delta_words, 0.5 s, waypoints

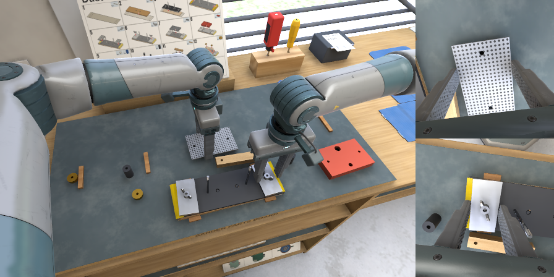R 155 569 321, 0 100 0, -97 0 -24, 46. L -10 593 443, 0 100 0, -26 0 97, 87. Base. Camera 632, 0 79 61, 100 0 0

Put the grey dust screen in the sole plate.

R right 26 up 16 away 7 cw 39 close 1 L left 1 tipaway 0 close 11 B500500500
